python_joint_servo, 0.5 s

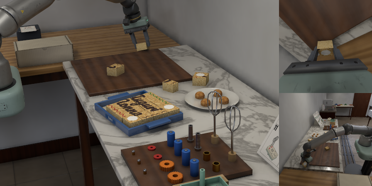R joints -38 67 -19 48 10 56 -30, 702 355 838, 25 -4 -97, -82 53 -23, 48. Torso joints 488. Base. Camera 112 -1574 1441, 26 89 -38, 95 -30 -5
arm.servo_j([-0.670, 1.164, -0.335, 0.830, 0.167, 0.980, -0.526])
arm.gripper.move(0.048)
torso.move(0.488)
base.move(0.000, 0.000, 0.000)

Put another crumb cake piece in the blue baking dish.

arm.servo_j([-0.561, 0.951, -0.200, 1.090, 0.254, 0.857, -0.724])
arm.gripper.move(0.046)
